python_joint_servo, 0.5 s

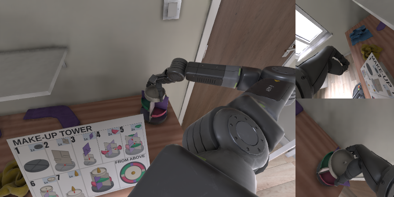R joints 109 109 -121 119 56 -49 45, 336 -506 183, 4 8 -100, 93 -37 1, 96, tips 15 -17 121, 22 112 122, 4 109 125, -12 104 121, -28 100 105. L joints 129 13 -112 104 101 -100 139, 410 74 383, 0 0 -100, -52 -85 0, 0, tips 13 -40 123, 23 -47 124, 7 -50 125, -10 -41 61, -21 -40 55. Torso joints 360. Base. Head -52 45. Camera 42 -66 674, 43 -55 -71, -79 -61 0
right.servo_j([1.910, 1.904, -2.111, 2.071, 0.985, -0.862, 0.789])
right.gripper.move(0.096)
right.move_thumb(0.015, -0.017, 0.121)
right.move_index(0.022, 0.112, 0.122)
right.move_middle(0.004, 0.109, 0.125)
right.move_ring(-0.012, 0.104, 0.121)
right.move_little(-0.028, 0.100, 0.105)
left.servo_j([2.254, 0.225, -1.947, 1.818, 1.763, -1.745, 2.420])
left.gripper.move(0.000)
left.move_thumb(0.013, -0.040, 0.123)
left.move_index(0.023, -0.047, 0.124)
left.move_middle(0.007, -0.050, 0.125)
left.move_ring(-0.010, -0.041, 0.061)
left.move_little(-0.021, -0.040, 0.055)
torso.move(0.360)
base.move(0.000, 0.000, 0.000)
head.move(-0.910, 0.790)

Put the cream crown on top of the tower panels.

right.servo_j([1.908, 1.913, -2.053, 2.086, 1.029, -0.914, 0.761])
right.move_thumb(0.015, -0.023, 0.118)
right.move_index(0.021, 0.122, 0.115)
right.move_middle(0.004, 0.117, 0.120)
right.move_ring(-0.012, 0.115, 0.117)
right.move_little(-0.028, 0.111, 0.098)
left.servo_j([2.255, 0.227, -1.948, 1.819, 1.762, -1.745, 2.420])
left.move_thumb(0.014, -0.044, 0.122)
left.move_index(0.023, -0.049, 0.124)
left.move_middle(0.007, -0.049, 0.125)
left.move_ring(-0.010, -0.042, 0.060)
